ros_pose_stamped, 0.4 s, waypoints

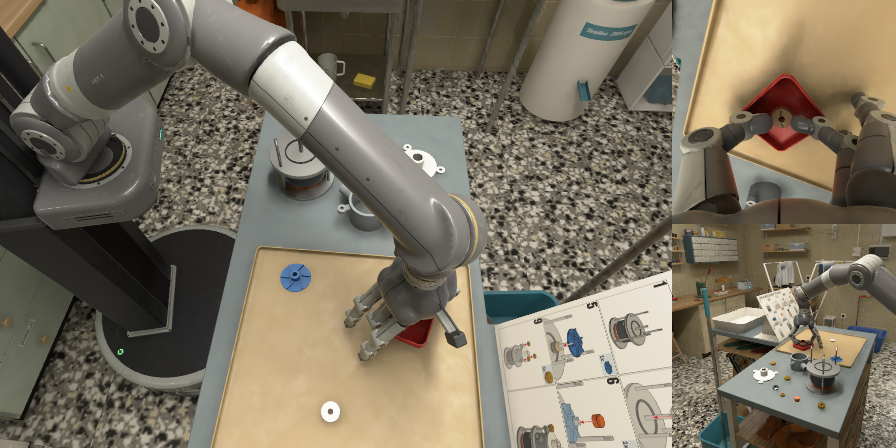R 618 -383 887, 0 0 -100, -97 -26 0, 22, tips 0 -26 158, 30 95 176, 0 19 161, -30 94 176. Camera 476 -603 1563, 6 53 -85, 99 -14 -2
pose: {position: {x: 0.6180, y: -0.3831, z: 0.8868}, orientation: {x: 0.793, y: -0.609, z: 0.000, w: 0.000}}
gripper: {position: 0.0215}
thumb: {thumb_x: 0.0000, thumb_y: -0.0261, thumb_z: 0.1585}
index: {index_x: 0.0303, index_y: 0.0947, index_z: 0.1758}
middle: {middle_x: 0.0000, middle_y: 0.0187, middle_z: 0.1607}
ring: {ring_x: -0.0303, ring_y: 0.0940, ring_z: 0.1759}

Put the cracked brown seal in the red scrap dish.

pose: {position: {x: 0.6181, y: -0.3832, z: 0.8847}, orientation: {x: 0.793, y: -0.609, z: 0.000, w: 0.001}}
gripper: {position: 0.0070}
thumb: {thumb_x: 0.0000, thumb_y: -0.0221, thumb_z: 0.1565}
index: {index_x: 0.0303, index_y: 0.0953, index_z: 0.1760}
middle: {middle_x: 0.0000, middle_y: 0.0127, middle_z: 0.1577}
ring: {ring_x: -0.0303, ring_y: 0.0941, ring_z: 0.1759}
